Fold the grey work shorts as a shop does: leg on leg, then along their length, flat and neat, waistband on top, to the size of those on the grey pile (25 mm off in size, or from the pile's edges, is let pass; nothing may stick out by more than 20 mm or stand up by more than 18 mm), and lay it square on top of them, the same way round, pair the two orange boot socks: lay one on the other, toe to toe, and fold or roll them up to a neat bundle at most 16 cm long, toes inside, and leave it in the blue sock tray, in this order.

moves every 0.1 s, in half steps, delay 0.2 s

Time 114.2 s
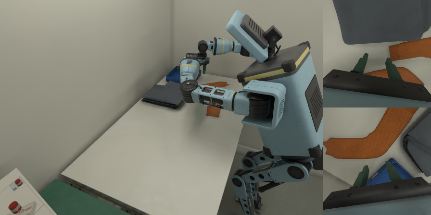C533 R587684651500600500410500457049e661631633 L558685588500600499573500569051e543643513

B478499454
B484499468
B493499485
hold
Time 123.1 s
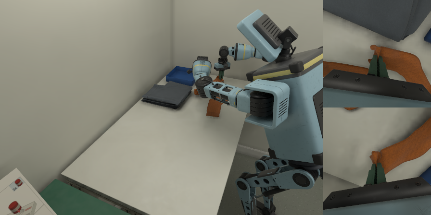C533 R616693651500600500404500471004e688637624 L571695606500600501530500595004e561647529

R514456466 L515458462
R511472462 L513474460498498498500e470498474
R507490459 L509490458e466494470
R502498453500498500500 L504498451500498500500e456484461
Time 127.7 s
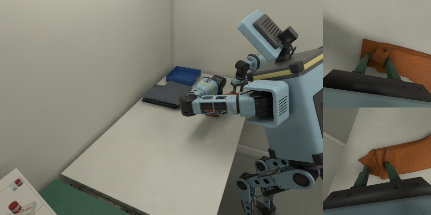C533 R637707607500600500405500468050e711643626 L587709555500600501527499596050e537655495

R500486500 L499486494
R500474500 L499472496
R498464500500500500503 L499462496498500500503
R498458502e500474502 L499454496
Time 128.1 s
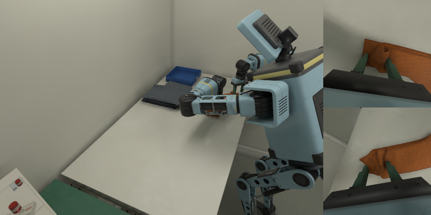C533 R637705607500600500405500468050e711641626 L587707553500600500527500596050e536654495

R498458500 L500452498
R500474500 L500470500
R500492500 L500490500
hold
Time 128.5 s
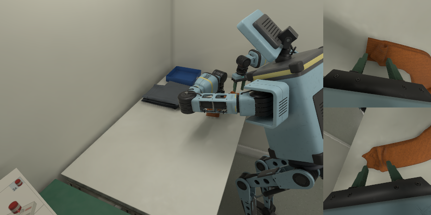C533 R637696607500600500405500468053e711637627 L587698553500600500527500596053e536650495

L500500500
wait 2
R498502498500500500491
R493504495
R489512493500500500471
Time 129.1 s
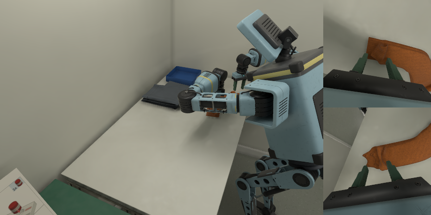C533 R637696607500600500405500468051e711637627 L587697553500600499527501596053e536650495

R485522490
R487530492
R494532497
R498530498
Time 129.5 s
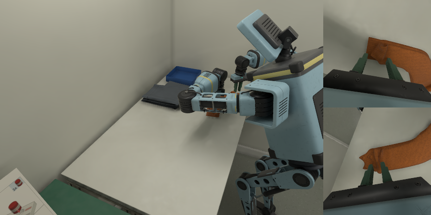C533 R634700605500600500405500468022e708639627 L587697553500600499527501596053e536650495

R500524500500500500500
R500516500
R500508500
hold
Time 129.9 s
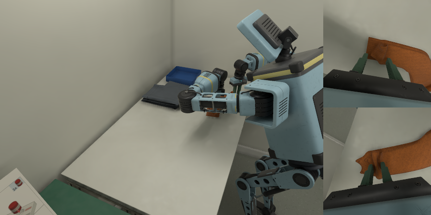C533 R634705605500600500405500468022e707642626 L587697553500600499527501596053e536650496

R502502500
R500502500
R500502500
R500502500
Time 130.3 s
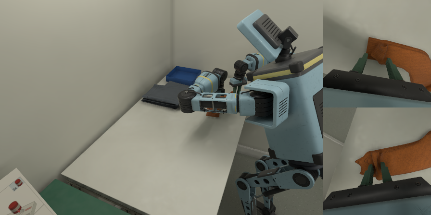C533 R634706605500600500405500468022e708642626 L587697553500600499527501596053e536650495

R500502500
R500504500
hold
hold
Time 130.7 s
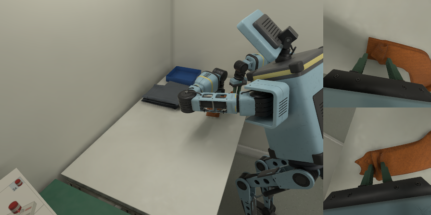C533 R634706605500600500405500468022e707643626 L587697553500600499527501596053e536650495

hold
R502502500500500500504
hold
R504502501500500500505
R504502501
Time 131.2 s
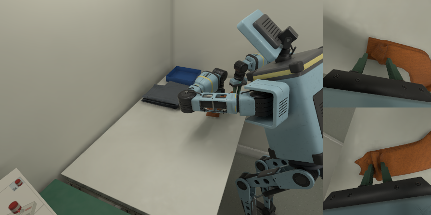C533 R634707605500600500405500468026e708643626 L587697553500600499527501596053e536650495

R506502501500500500504
R506502501
R504504501500500500504
R504504501
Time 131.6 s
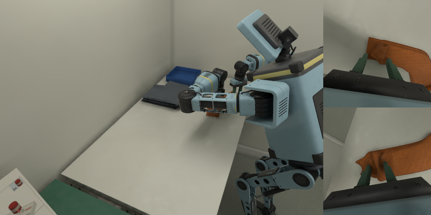C533 R635707606500600500405500468035e709643626 L587697553500600499527501596053e536650495

R504502503500500500504
R504502503
R504502501500500500504
R504500501
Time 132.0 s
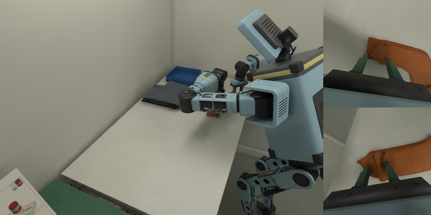C533 R636708606500600500405500468043e710643626 L587697553500600499527501596053e536650495

R504500501500500498504
R504502501
R504502501500500500500
hold
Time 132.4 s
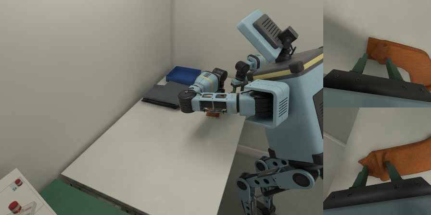C533 R637708606500600500405500468051e711643626 L587697553500600499527501596053e536650495

hold
R500502500
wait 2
R500494500
R500484500
